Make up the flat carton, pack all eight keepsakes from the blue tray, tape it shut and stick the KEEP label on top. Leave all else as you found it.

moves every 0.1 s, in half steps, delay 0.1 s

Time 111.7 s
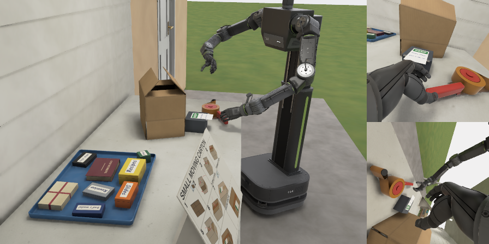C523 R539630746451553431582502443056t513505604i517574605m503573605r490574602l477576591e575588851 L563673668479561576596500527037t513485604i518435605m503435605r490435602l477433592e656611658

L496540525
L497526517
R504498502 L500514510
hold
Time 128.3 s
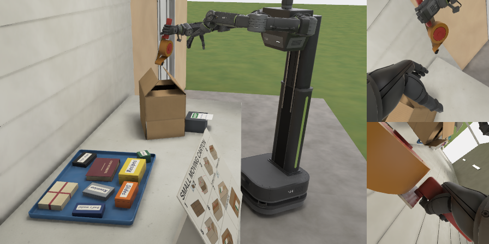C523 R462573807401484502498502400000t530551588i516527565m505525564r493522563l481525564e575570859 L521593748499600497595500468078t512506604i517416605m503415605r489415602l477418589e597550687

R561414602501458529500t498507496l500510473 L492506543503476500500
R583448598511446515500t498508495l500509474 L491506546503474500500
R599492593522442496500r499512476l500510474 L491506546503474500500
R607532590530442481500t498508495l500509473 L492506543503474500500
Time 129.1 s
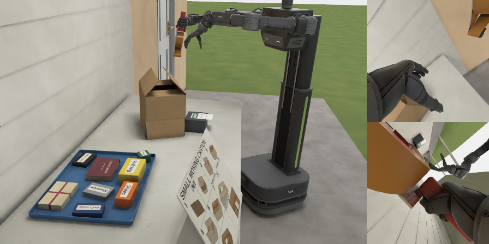C523 R490573836413496451548515414000t530552587i516527565m505525564r493522563l481525564e591558873 L517596762500600500600500494078t512506604i517416605m504415605r489415602l477418589e594551704

R537534530516488478500l501508474 L501500509500494500500
R519516513t497511492l501508473
Rl501508474
Rt498511492l500510474
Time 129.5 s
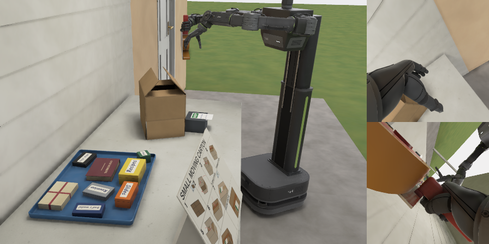C523 R494579840416508447554516417000t529553587i516527565m505525564r493522563l481525564e592558874 L517596763500600500600500497078t512506604i517416605m504415605r489415602l477418589e593551707

Rt498512492 L504498499
Rt498512491l500508473
Rl500509473
Rt498513491l500508474
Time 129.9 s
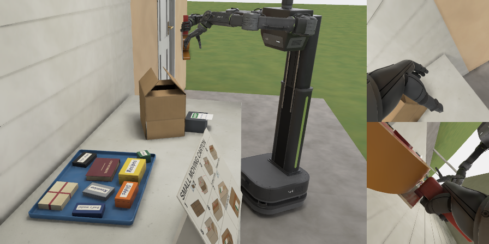C523 R494579841416508446554516417000t529553586i516527565m505525564r493522563l481525564e592558874 L517596763500600500600500497078t512506604i517416605m504415605r489415602l477418589e593551707

Rl500510474
R505494496t497513490l500510473
R506494495l500510474
R506494495t497514489l500510473
Rl500510474
Rl500510473
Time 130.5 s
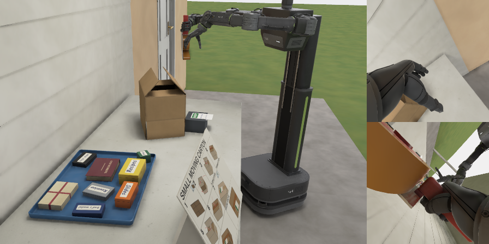C523 R495579840416508447554516417000t529553586i516527565m505525564r493522563l481525564e592558874 L517596763500600500600500497078t512506604i517416605m504415605r489415602l477418589e593551707

Rt498514489m500514484l500510474
Rl500510473
Rt498515488i501510481l500510474
Rl500509473 B503505501
Rl500510474 B509515502
Rl500509473 B516526503
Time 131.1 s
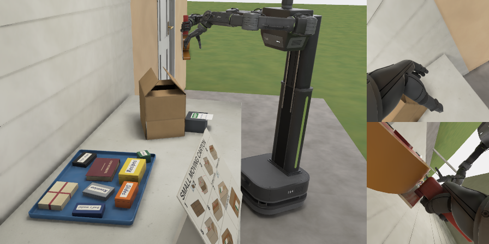C523 R494579838416507446554516417000t529554586i516527565m505525565r493522563l481525564e591558871 L516596761500600499600500497078t512506604i517416605m504415605r489415602l477418589e593551703

Rm500514483l500510474 B522537504
Rl500509473 B527546506
Rl500510474 B531552506
Rl500509473 B533554507
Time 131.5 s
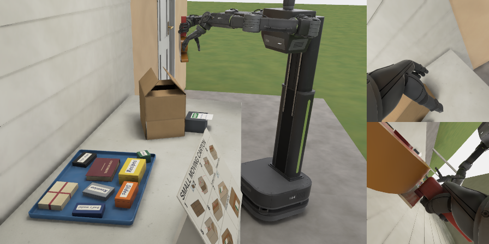C523 R490578812417508445556516418000t529554586i516527565m505525565r493522563l481525564e586558849 L513596736500600500600500499078t512506604i517416605m504415605r489415602l477418589e591551681

Rl500509474 B532552506
Rl500509473 B529548506
Rl500510474 B525542505
Rt497514489l500509473 B519532504
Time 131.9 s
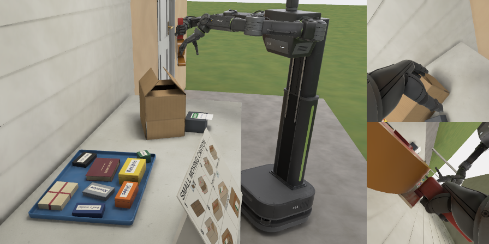C523 R485579785418508444557516419000t529554586i516527565m505525565r493522563l481525564e581558823 L510596709500600500600500500078t512506604i517416605m504415605r489415602l477418589e589551657

Rl500510474 B512521503
R506496505500500500500l500509473 B506509502
Rl500509474 B507505501
Rl500509473 B514508501
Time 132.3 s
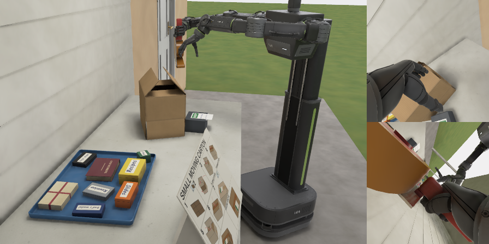C523 R484578778418507443557516420000t529554586i516527565m505525565r493522563l481525564e580558816 L509596702500600500600500501078t512506604i517416605m504415605r489415602l477418589e588551649

Ri502510480l500510474 B525515502
Rl500509473 B535521503
Rl500510474 B543526504
Rl500509473 B548529505
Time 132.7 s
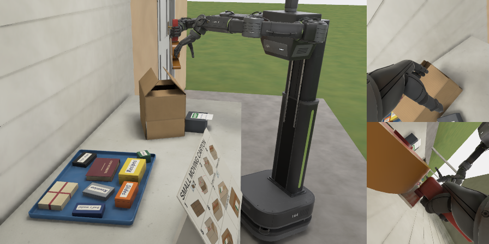C523 R474578763419507442558516420000t529554586i516527565m505525565r493522563l481525564e569558802 L500596687500600500600500502078t512506604i517416605m504415605r489415602l477418589e579551634

Rl500509474 B551530505
Rl500509473 B551531505
Rt498514488l500510474 B550530505
Rl500509473 B546528505
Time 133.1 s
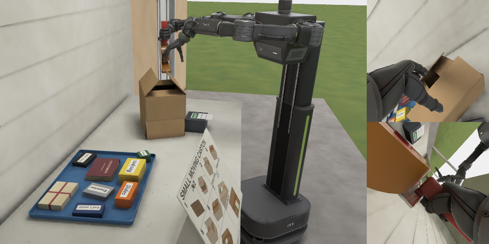C523 R459579740419507441559516421000t529554586i516527565m505525565r493522563l481525564e554558780 L486596665500600500600500503078t512506604i517416605m504415605r489415602l477418589e566551613

Ri501510480l500510474 B540524504
Rl500509473 B532519503
Rl500510474 B487492499
Rt498514489l500509473 B469482497
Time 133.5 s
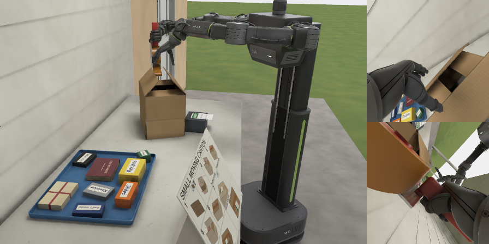C523 R450579724420509441559516421000t530554585i516527565m505525565r493522563l481525564e548558770 L477597650501600501600499504078t512506604i517416605m504415605r489415602l477418589e560550603

Rm499514483l500510474 B474484501
Rt498514490l500509473
Rl499509474
Rr500512476l500509473
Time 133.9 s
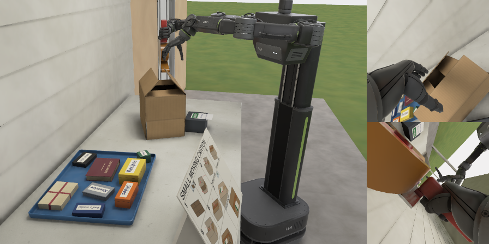C523 R460577740420506441559515421000t530554586i516527565m504525564r493522563l481525564e551558776 L487594665499600498600501504078t512506604i517416605m504415605r489415602l477418589e565551610

Rl500510474
Rl500510473
Rl500510474
Rl500509473
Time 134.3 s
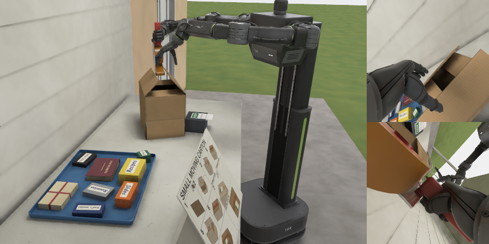C523 R456578734420507441559516421000t530553587i516527565m504525564r493522563l481525564e551558776 L483596659500600500600500504078t512506604i517416605m504415605r489415602l477418589e564551609

Rl500510474
Rr499512476l500509473
R496498488t497514488l500510474 L496502488
Rm500514483l500509473
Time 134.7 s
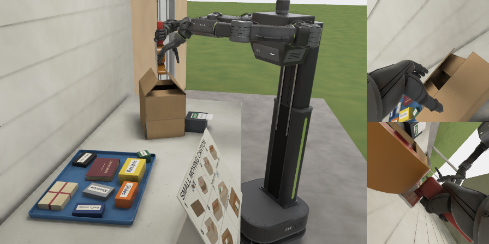C523 R456579734420507441560516421000t530553586i516527565m504525564r493522563l481525564e551558775 L483596659500600500600500504078t512506604i517416605m504415605r489415602l477418589e564551609

Rl500510474
Rl500509473
Rl500510474
Rl500509473
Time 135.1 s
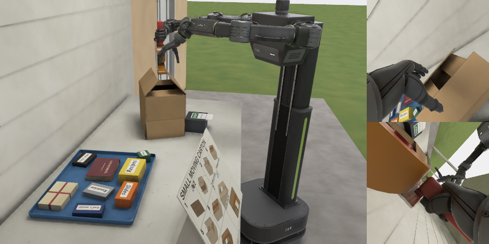C523 R457578736420507441559516421000t530554586i516527565m505525564r493522563l481525564e552558776 L484595660500600500600500504078t512506604i517416605m504415605r489415602l477418589e564551609

Rl500510474
Rt499513490i500510479l500509473
R503498493t498513490i501510480l500509474 L504500495
R497504475500498500500l500509473 L497508485
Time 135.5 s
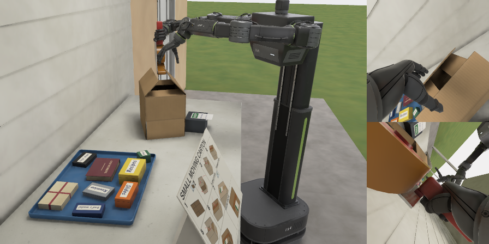C523 R456578735420507441559516421000t530554586i516527565m505525564r493522563l481525564e551558776 L483596660500600500600500504078t512506604i517416605m504415605r489415602l477418589e564551609

R487512448500496500500l500510474 L486520471
R475524417498494501500l500509473 L471536449
R469528399498494501500l500510474 L466542439501498502500
R472528407500494500500r498512476l500509473 L468538442
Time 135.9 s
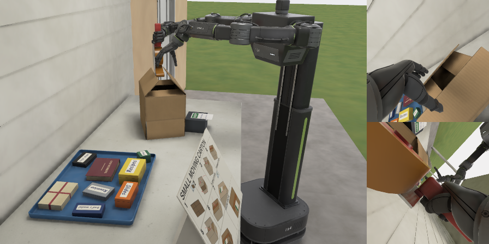C523 R453582724421506438562515423000t530554586i516527565m505525564r493522563l481525564e546560771 L479601654500600500600500504078t512506604i517416605m504415605r489415602l477418589e564554608

R480518428500496500500l500509474 L478528456
R492508459l500509473 L491514477
Rm500514482l500510474
Rl500509473
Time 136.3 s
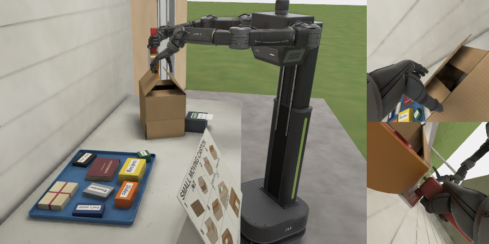C523 R449585715422505437563515424000t530554586i516527565m505525564r493522563l481525564e541562768 L476605648500600500600500504078t512506604i517416605m504415605r489415602l477418589e564557608

Rr499512476l500510474
Rl500509473
Rl500510474
Rt498513491l500509473
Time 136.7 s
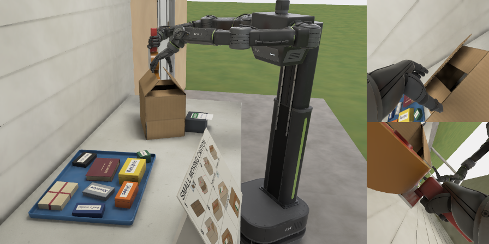C523 R449585715422505437563515424000t530554586i516527565m505525564r493522563l481525564e541562768 L476605648500600500600500505078t512506604i517416605m504415605r489415602l477418589e564557608

Rl500509474 L506498498
Rl500509473 L508496497
Rr500512476l500510474
R504496499i501509479l500509473
Rl500510474
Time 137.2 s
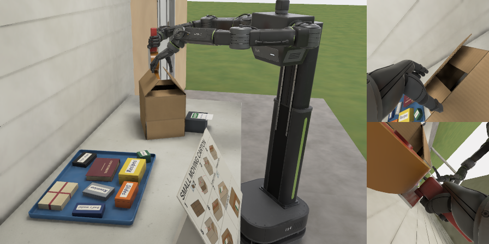C523 R450585715422505437563515424000t530553587i516527565m505525564r493522563l481525564e541562768 L476605648499600500600501505078t512506604i517416605m504415605r489415602l477418589e564557607

Rt498514489l500509473
Rl500510474
Rl500509473
R507502493m500514483r499512476l499509474 L504512499
R510508483l500509473 L504532499
R511516475l500510474 L506552501
